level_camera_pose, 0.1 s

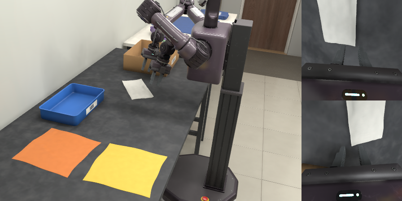R 15 762 1928, -28 96 -9, -93 -29 -23, 30. L 66 762 1725, -27 96 -7, 93 28 23, 30. Base. Camera 845, 3 45 89, 100 -6 0
R504691732472596491407471477030 L517691681473596493593528523030 B500500500

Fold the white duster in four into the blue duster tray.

R504690730477597494404477487033 L510690680477597498596523513033
